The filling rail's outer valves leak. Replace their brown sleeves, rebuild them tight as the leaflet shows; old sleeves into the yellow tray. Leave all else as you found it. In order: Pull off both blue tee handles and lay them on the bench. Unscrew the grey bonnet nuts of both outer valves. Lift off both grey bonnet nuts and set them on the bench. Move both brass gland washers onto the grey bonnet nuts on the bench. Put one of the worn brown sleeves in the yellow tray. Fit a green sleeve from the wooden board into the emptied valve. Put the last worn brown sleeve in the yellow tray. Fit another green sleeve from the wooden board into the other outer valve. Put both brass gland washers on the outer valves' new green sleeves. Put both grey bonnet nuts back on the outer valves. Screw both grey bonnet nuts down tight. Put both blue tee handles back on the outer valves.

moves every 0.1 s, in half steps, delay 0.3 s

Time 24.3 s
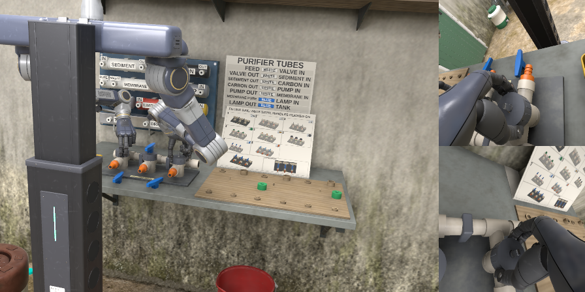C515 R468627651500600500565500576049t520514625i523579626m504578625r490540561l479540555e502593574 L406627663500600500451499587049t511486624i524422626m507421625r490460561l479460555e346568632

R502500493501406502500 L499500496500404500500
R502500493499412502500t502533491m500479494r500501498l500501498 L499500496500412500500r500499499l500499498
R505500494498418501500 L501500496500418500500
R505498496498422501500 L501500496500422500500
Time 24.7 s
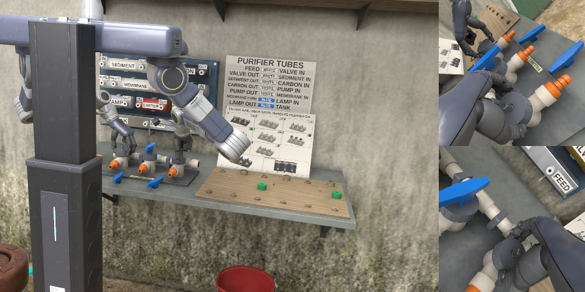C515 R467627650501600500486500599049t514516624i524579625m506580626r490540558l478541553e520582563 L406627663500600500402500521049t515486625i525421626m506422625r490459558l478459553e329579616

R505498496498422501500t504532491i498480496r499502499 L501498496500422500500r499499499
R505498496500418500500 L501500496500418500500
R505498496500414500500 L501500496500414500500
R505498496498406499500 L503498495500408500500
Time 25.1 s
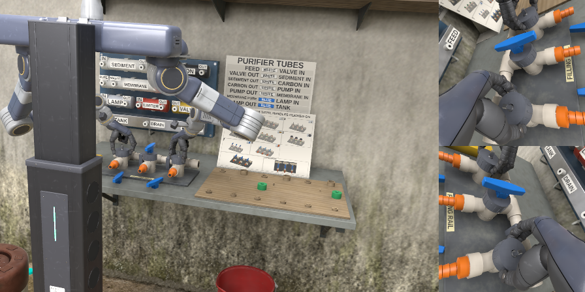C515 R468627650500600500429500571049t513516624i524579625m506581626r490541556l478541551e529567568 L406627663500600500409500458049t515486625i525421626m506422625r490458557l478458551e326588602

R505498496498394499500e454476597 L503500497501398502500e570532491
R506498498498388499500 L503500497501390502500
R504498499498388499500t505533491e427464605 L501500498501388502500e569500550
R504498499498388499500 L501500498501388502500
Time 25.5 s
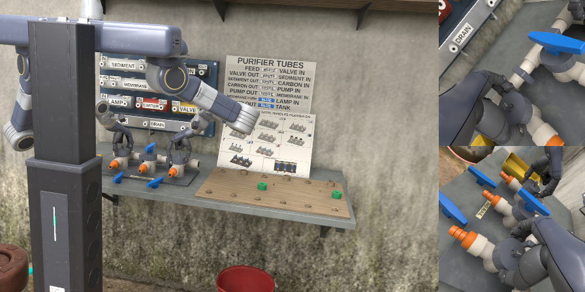C515 R468627650500600501401500512049t513516624i525579625m506581625r490543556l478542551e525566580 L406627663501600500455500411049t515486625i525421626m506422625r490458556l478458551e336598592

R504498499499388496500 L502498499501388502500
R502496499499414496500e430472559 L503498497501412502500
R502496499498458499500 L503498497499458502500
Rt506534491i497481496
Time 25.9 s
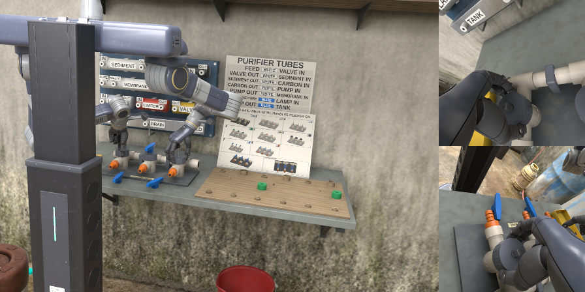C515 R468627651499600501426500433049t513515624i525578625m506580625r490543556l478542551e510559601 L406627663501600500537500407049t515486625i525422626m506422625r490458556l478458551e351599600

hold
hold
R503498497499506498500t503518497i499490499m500489498 L503498497500504500500t502481497i498509499m500509498
R503498497499510498500t499500500i501500500m500499500 L503498497500508500500t499500500i500501500m500501500
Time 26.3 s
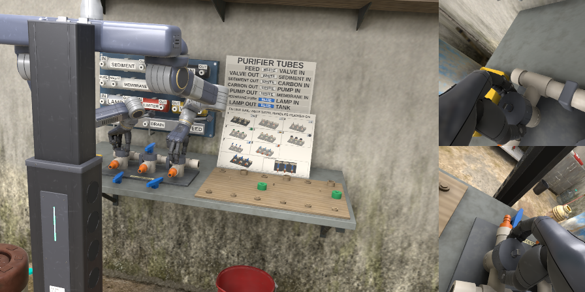C515 R468626651499600500458500409049t514515624i524578625m506580625r490543556l478542551e502555609 L406627663501600500571500429049t515486625i524421626m506422625r490458556l478458551e360597606

R503498497499512498500t500498500i500501500m500501500 L503498497501512502500t500501500i500499500m500499500
R503498497500520500500t501498500i500503500m500503500 L503498497501520502500t500503500i501498500m500498500e483502499
R501498498500556500500t501497500i500503500m500503500 L501500498498556501500t500503500i500497500m500497500
R499498498500592500500t501491500i500508500m500507500r500499502l500499501e564522443 L499500498498592501500t500508500i500492500m500493500r500501502l500501501e434516449
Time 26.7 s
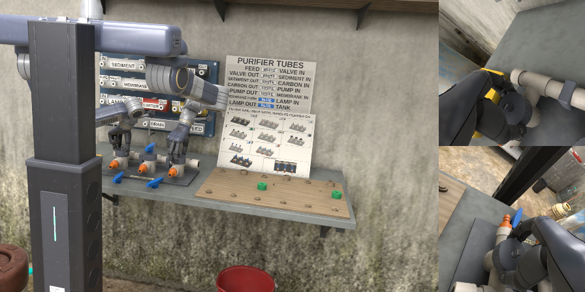C515 R468626651500600500455500411051t514514624i524579625m505580626r490543556l478542551e502556608 L406626663501600500569500427051t515487625i524421626m505421626r490458556l478458551e359597606

R499498498502606499500t501493500i499508500m501507500r501497503l501497503 L499500496500606500500t500506500i499494500m501493500r501503503l501502505
R497496497500608500500t501496500i499505500m501506499r500498506l501498505e570530412 L498500494500608500500t500503500i499497500m501497500r500501506l500501504e433506445
R497496497501610502500t501500500i499499500m501500500r500499504l501499503 L499498496500610500500r500501504l501502504
R498498499501608502500t500501500m500496500r500500503l500500502e551526407 L498498499502608499500t500499500r500500503l500501504e427474501
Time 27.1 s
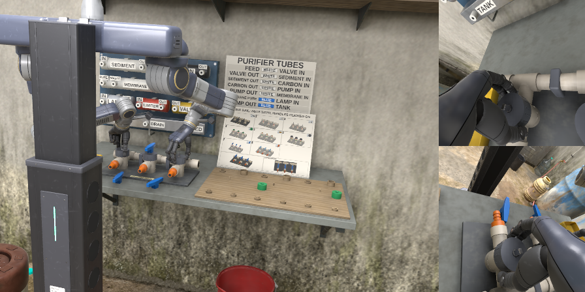C515 R469627651500600500423500436060t514510624i525584625m505586626r490543556l478541551e511559601 L407627663500600500533499406059t515491625i524416626m505417626r490458556l478459551e351599600

R496498499501600502500r500500502l500500502 L498500499502600499500r500500502l501501504
R496498499500592500500t500501500r500500502 L496502499500590500500r500500502l500499503
R498498499500586500500r500500502e514516443 L496500501498584499500t500499500r500500502l501500502
R497500497502580499500r500500502l501500502e500530452 L496500501498582499500r500500502
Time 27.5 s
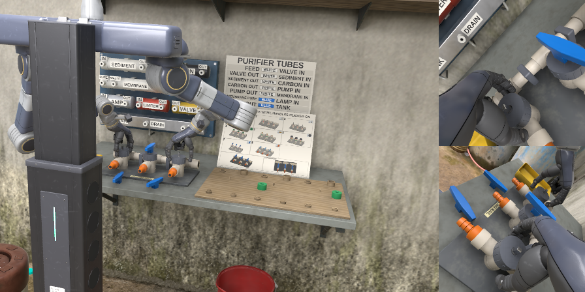C515 R469626651501600500401501514067t515506624i523587625m506589625r490540561l478539555e525565581 L407626663500600500452500412066t515494625i524413626m506413626r490460562l478461556e336598593

R497500497502578499500r500500502 L498498499499580498500r500500502
R499498496500580500500r500500502 L499498498498580501500
R499498498500584500500l500500501 L500498500498584501500
R500500500502590499500r500500501 L500498500500590500500
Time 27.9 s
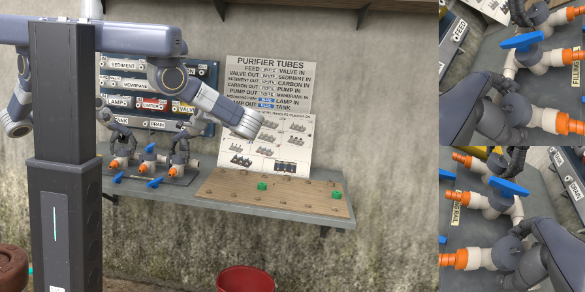C515 R469627651501600500431501573065t515507624i523587625m506587626r490540564l478539558e528569568 L407627663500600501408500461065t515493625i523413626m506413626r490460564l479461560e325586603

R500500500500600500500 L498500499500598500500
R500498500500608500500 L499500498500606500500
R499500498499610498500e418544560 L500498500500608500500
R501502496498610499500 L499498498500608500500
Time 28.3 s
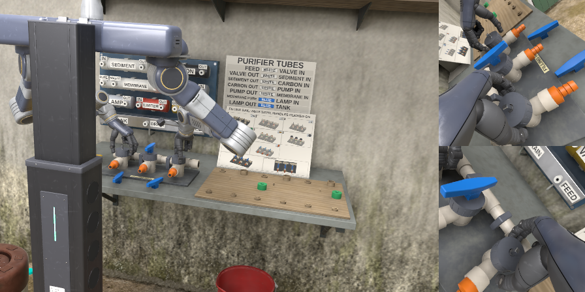C515 R468626650500600500489500599065t515507624i523587625m506587626r490540566l479539559e520582563 L407627663499600500403499525065t515493625i523413626m506413626r490460566l479461560e329578617

R501502496498610499500e425506583 L499498498500608500500e597448550
R498502494497596497500 L499498498500594500500
R497500497499554496500 L499496498500552500500
R496500495 L499498496501516502500
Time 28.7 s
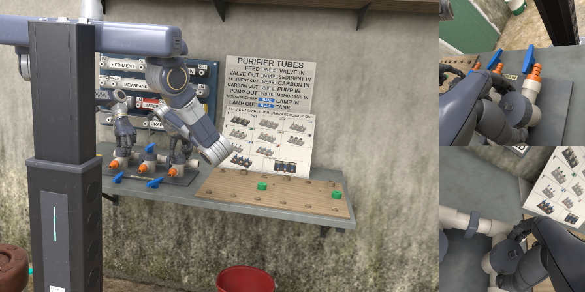C515 R468626651499600501566500575065t515507624i523587625m506587626r490540566l479539559e502593573 L406627663500600500452500588065t515493625i523413626m506413626r490460566l479461560e347567632

hold
hold
hold
hold
